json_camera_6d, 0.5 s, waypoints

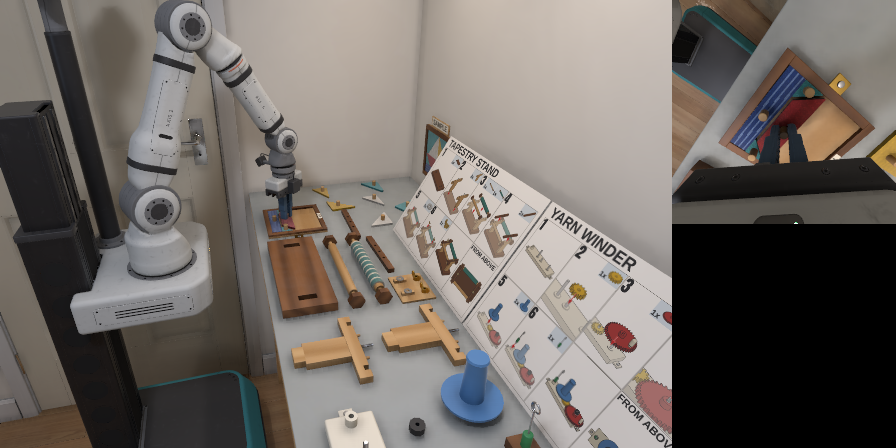R -145 -30 1371, 1 89 46, 54 -40 74, 10. Base. Camera 638, -1 -89 -46
{"arm": {"position": [-0.145, -0.030, 1.371], "rotation": [-0.844, -0.240, 0.480, 0.537, -0.397, 0.744], "gripper": 0.010}, "base": [0.000, 0.000, 0.000]}

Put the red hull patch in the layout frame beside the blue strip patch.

{"arm": {"position": [-0.149, -0.024, 1.373], "rotation": [-0.843, -0.246, 0.478, 0.538, -0.388, 0.748], "gripper": 0.024}, "base": [0.000, 0.000, 0.000]}
